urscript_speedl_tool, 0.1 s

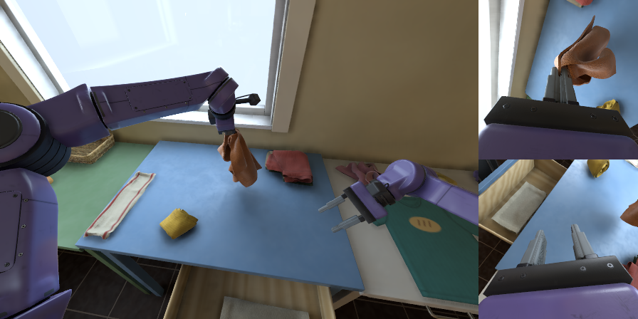R 253 454 265, -74 66 -13, -44 -33 83, 46. L -35 323 516, 6 85 53, 10 52 -85, 4. Base. Head 9 41. Camera 1452, 0 66 75, 100 0 0

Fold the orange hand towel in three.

speedl(in_tool([0.023, 0.024, -0.017, -0.27, 0.27, 0.23]), a=5) # right
rq_move(129) # right
speedl(in_tool([0.018, 0.008, -0.120, -0.17, -0.01, 0.05]), a=5) # left
rq_move(252) # left
set_base([0.000, 0.000, 0.00])
set_head([0.00, 0.00])
